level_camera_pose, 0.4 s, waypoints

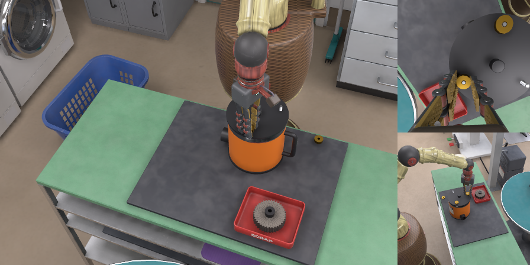R 69 1046 862, 0 100 0, 73 0 68, 24. Base. Camera 2124, -5 78 63, 100 7 0
R517762466500600500573500568024 B500500500

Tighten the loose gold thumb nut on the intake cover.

R517761466500600500573500568035
